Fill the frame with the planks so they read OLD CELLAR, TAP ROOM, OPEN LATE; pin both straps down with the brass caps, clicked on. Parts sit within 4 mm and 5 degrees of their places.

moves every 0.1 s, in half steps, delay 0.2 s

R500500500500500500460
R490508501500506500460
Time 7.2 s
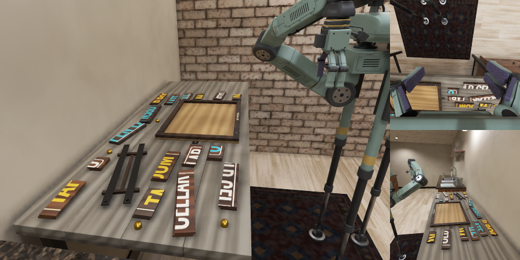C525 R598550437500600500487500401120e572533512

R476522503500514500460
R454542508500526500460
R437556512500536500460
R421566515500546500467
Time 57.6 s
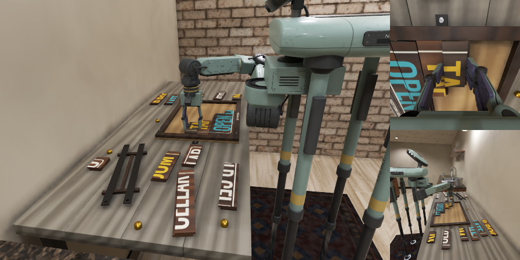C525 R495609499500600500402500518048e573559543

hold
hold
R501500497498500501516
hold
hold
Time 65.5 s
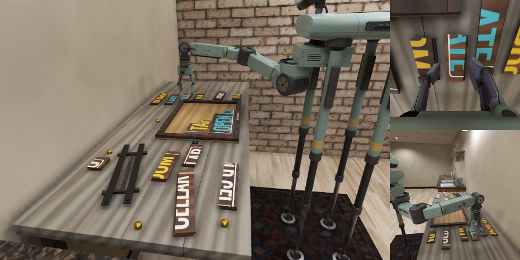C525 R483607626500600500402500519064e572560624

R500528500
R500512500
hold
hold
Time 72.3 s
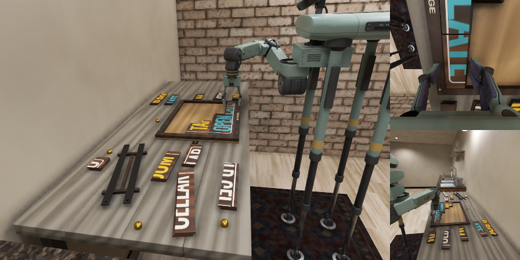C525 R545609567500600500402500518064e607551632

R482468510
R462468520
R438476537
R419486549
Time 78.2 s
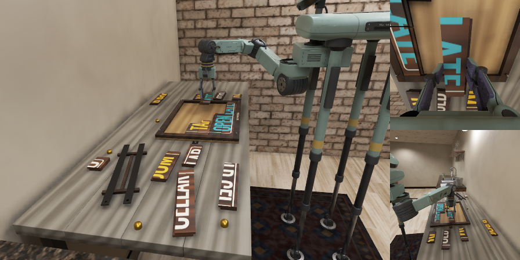C525 R516600574499600501402499517048e588550628

R542520468
R520518483e504498501
R506514494500500500500
R500508500
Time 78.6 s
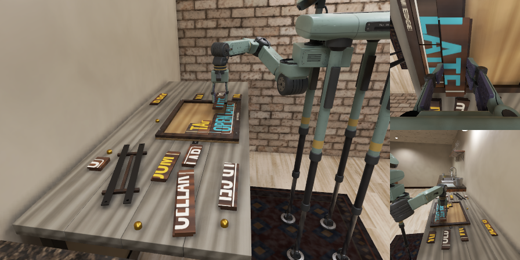C525 R531604563500600500402500518048e593549629

R500506500
hold
hold
hold
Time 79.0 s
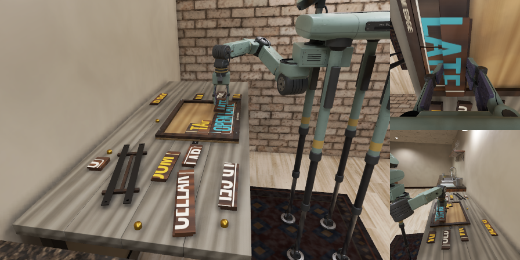C525 R531605563500600500402500518048e593548629

R501502502504500499500
R502506506506502498500
R501508504
R502510499502500499500
R501506496
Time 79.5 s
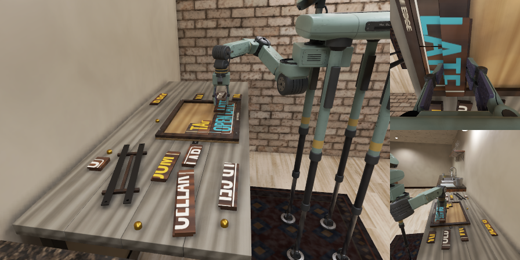C525 R531606563501600503402500519048e592548628

R499502492
R498502494496500501500
R499506498492500502500
R501508502
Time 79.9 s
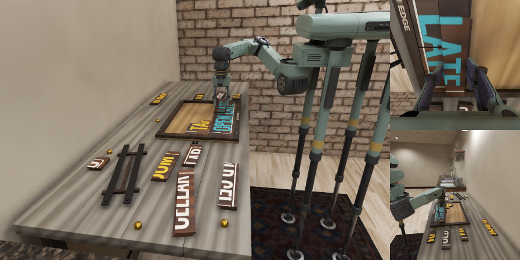C525 R531607563501600503402500518048e591548628

R501508502
R501506502
R501506502
R503502501
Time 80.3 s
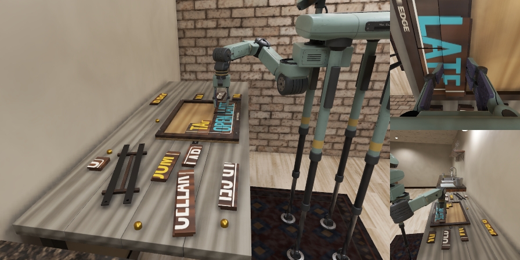C525 R531609563500600500402500518048e593550629

R504500499
R504500499
hold
hold
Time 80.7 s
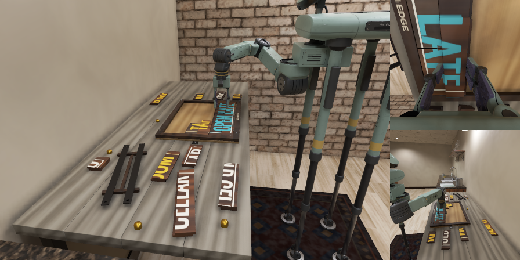C525 R532609563500600500402500518048e593550629

R500500500500500500516
hold
hold
hold
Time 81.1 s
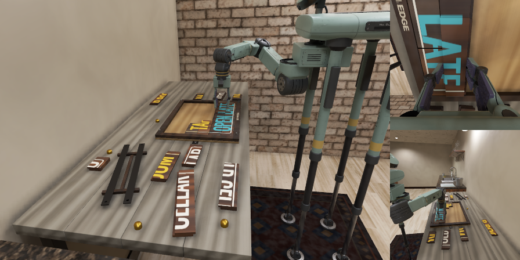C525 R532609563500600500402500518051e593550629

hold
hold
R500498500
R500488500
R501474504
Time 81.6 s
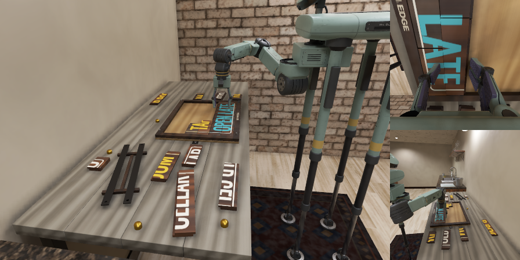C525 R532609563500600500402500518064e593550629

R510466518
R522468537500502500500
R537476562
R548484583499502498500
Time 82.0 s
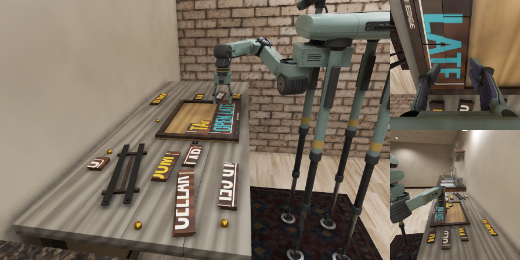C525 R533604565500600500402500518064e595549629

R556494598499504498500
R562498608
R565500612502504499500e625526496
R562500610502504499500e626502481
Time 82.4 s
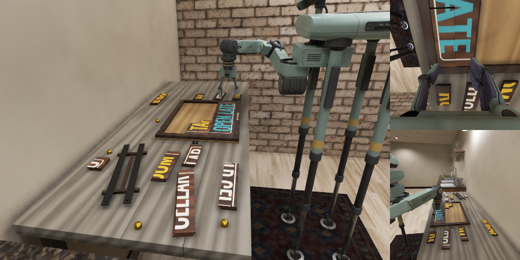C525 R543601583500600499402500521064e614554633

R557504601e606504477
R551510587501502497500e585504477
R538514566e564490476
R524516543502502499500e542486480
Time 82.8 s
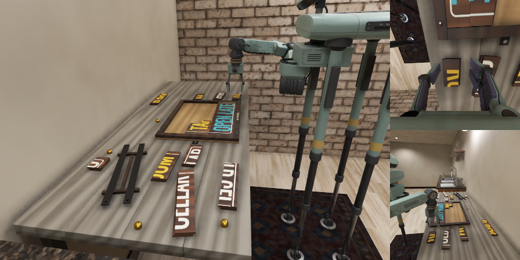C525 R556602604499600499403500523064e639558631

R511514522
R504512507
R500508500
hold
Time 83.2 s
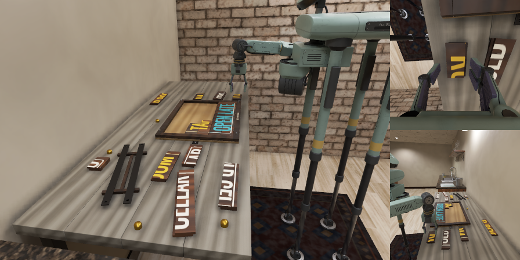C525 R560605612500600500403500524064e648557627

hold
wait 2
R498522501
R496540501
R498542501
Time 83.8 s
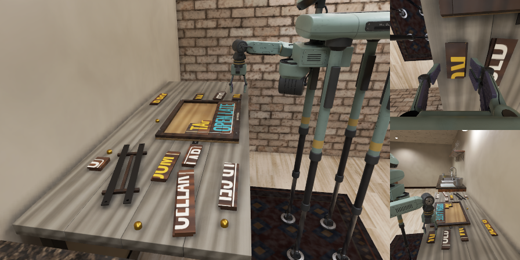C525 R560606612500600500403500524064e648558627

R500526500
R500512500
hold
hold
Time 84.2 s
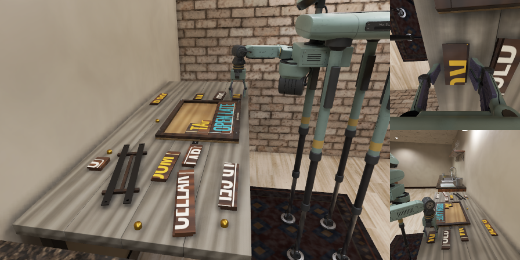C525 R560613612500600500403500524064e648561628

R500500500500498500474
hold
hold
hold
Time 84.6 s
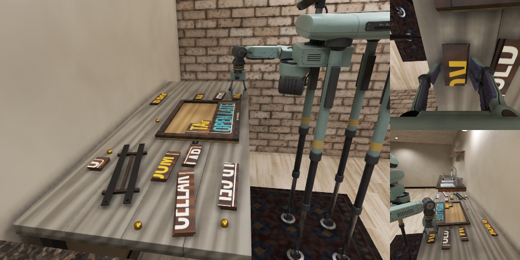C525 R560613612500600500403500523063e648561628

hold
hold
hold
hold
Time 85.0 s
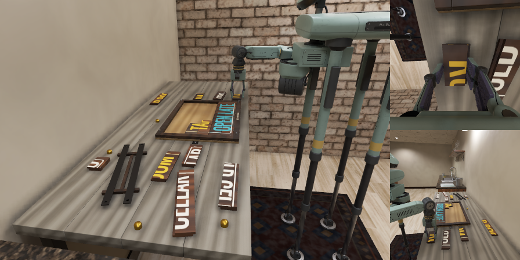C525 R560613612500600500403500523048e648561628

hold
hold
R500478500
R499458496
R491446484
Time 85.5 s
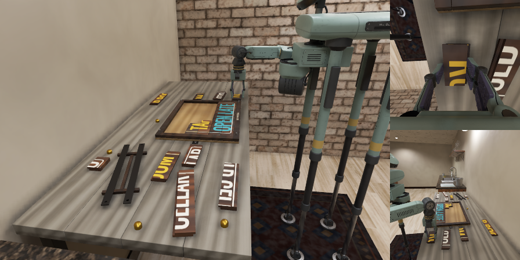C525 R560613612500600500403500523048e648560628

R479448467
R465460442
R454474420
R445490406498498501500
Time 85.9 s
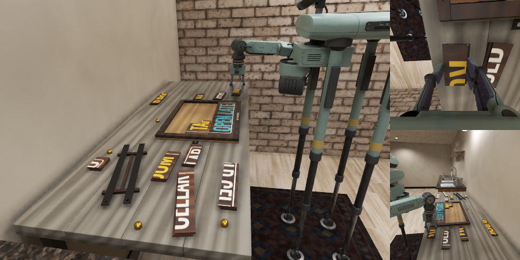C525 R558603609500600500403500523048e645556628

R439496400498498501500
R438500398498498501500e382488510
R439500395498498501500e375492504
R436500392498498501500e364508501
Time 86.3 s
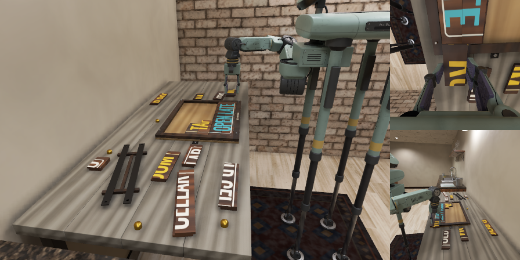C525 R547600591500600500402500522048e628547630

R437500396e366502488
R437500396499498503500e367504477
R438500398499496503500e368512469
R437500394e372504455
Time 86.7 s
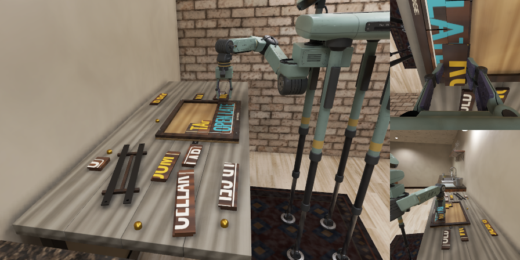C525 R534600569501600500402501521048e600547630

R439502400500498500500e388490444
R445504406e396504443
R451510419e406526450
R462516441499498503500
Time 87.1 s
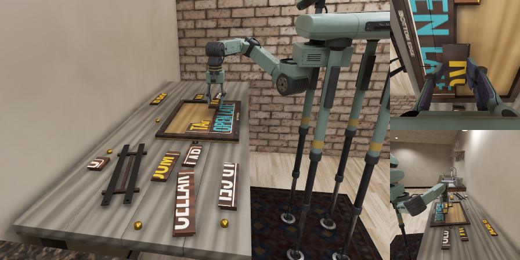C525 R521600547501600500402501519048e573547620

R475520462
R490518482
R498514494
R500508500
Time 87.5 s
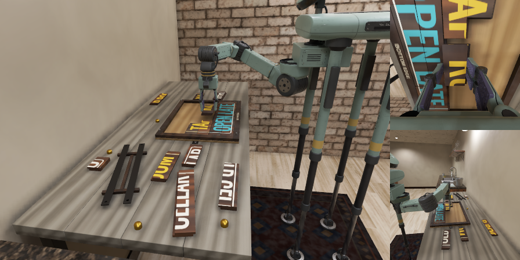C525 R513604533500600500402500518048e558551611

R500504500
R500502500
hold
hold
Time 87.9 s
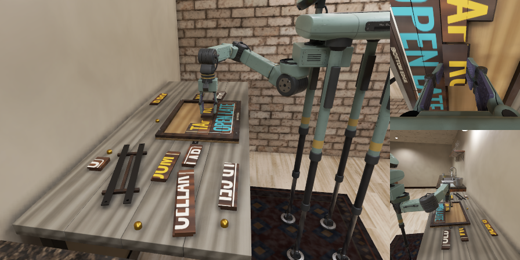C525 R513605533500600500402500518048e558551611

hold
R500506500
R500512500
R500518500
R500518500
R500514500
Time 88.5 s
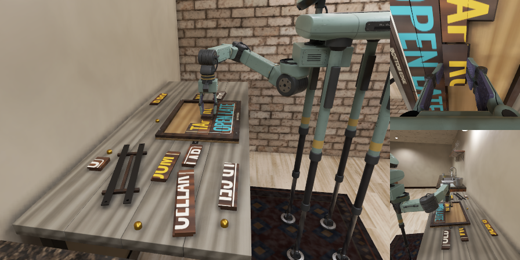C525 R513607533500600500402500518048e558552612

R500508500
R501504497
R503500497
hold
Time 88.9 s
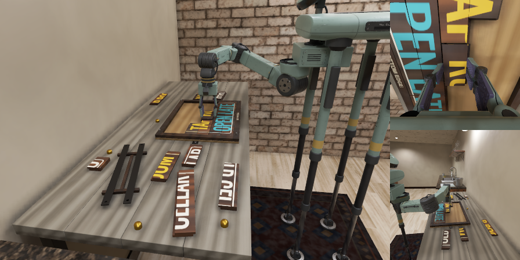C525 R513609533500600500402500518048e557553612

hold
hold
R500502500500500500516
hold
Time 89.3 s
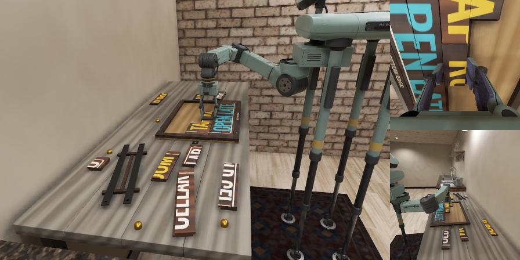C525 R513609533500600500402500518048e557553612

hold
hold
hold
hold
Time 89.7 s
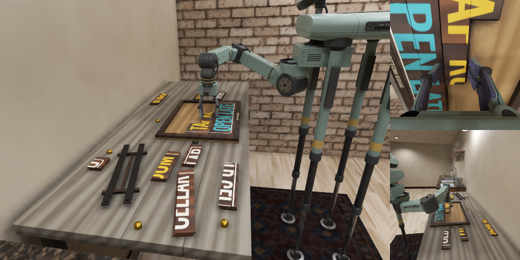C525 R513610533500600500402500518064e557553612

R500490500
R500472500
R500458500
R500456500
R500466500
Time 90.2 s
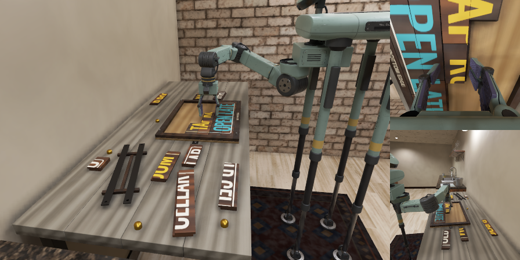C525 R513606533500600500402500518064e558551611

hold
R500496500
hold
hold
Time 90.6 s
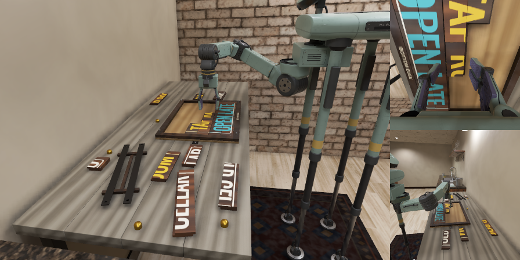C525 R513600533500600500402500518064e558549611

B502502500
B509509500
B518518500
B526526500
B533533500
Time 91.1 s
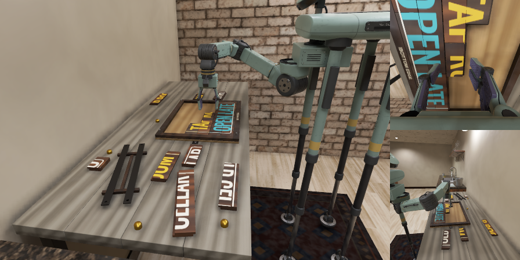C525 R512600532500600500402500518064e557549610

B537537499
B538538499
B536535500
B531531500
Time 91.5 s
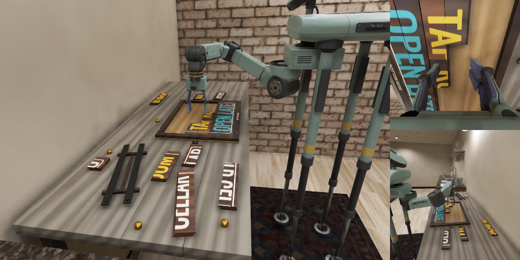C525 R495600520500600500402500518064e538549596

B524524500
B516516499
B507507500
hold
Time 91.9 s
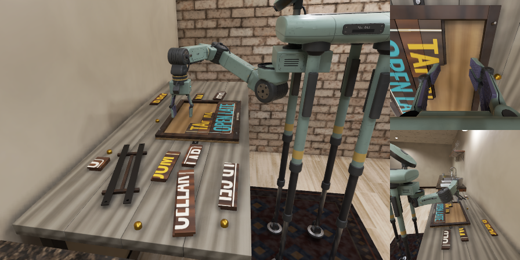C525 R481601510500600500402500518064e525549588

hold
hold
hold
hold
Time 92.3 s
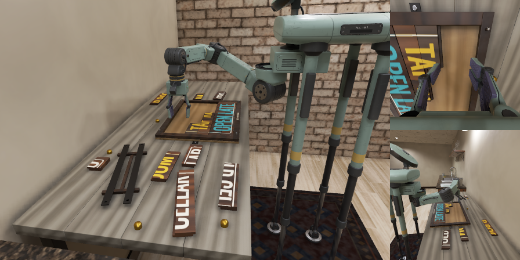C525 R480600510500600500402500518064e525549588

hold
R498500482
R495502459
R495502430
